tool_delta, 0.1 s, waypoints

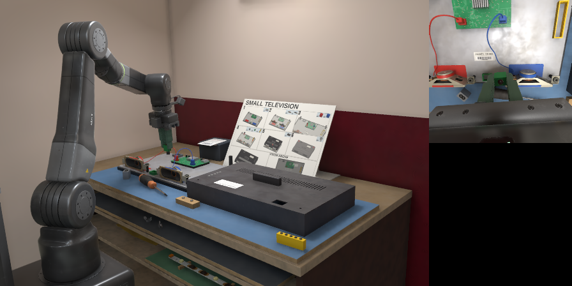R -189 341 1465, 4 99 11, 74 4 -67, 21. Base. Camera 482, -1 23 97, 100 4 0

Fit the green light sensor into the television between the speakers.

R484478518501501498479 B500500500
